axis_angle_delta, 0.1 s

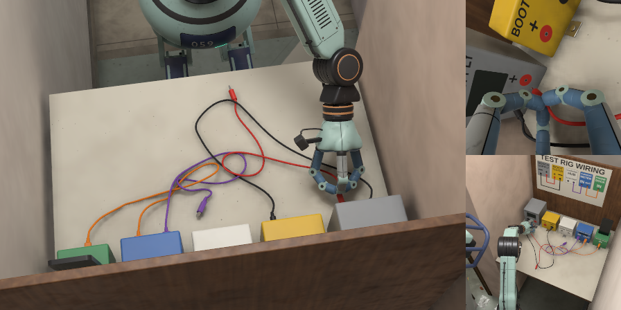R 609 187 43, 78 -9 -63, -62 9 -78, 1, tips 0 -6 131, 10 1 133, -9 4 133. Base. Camera 1126 -98 1328, -44 6 -90, 16 99 -1

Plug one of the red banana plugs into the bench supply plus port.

position: 0.2 0.0 -0.1; rotation: -0.88 -0.43 -0.22 1.0; gripper: 0.0; thumb: 0.0 0.4 -0.3; index: -1.4 -0.3 -1.0; middle: 1.2 -0.6 -0.9
base: 0.0 0.0 0.0
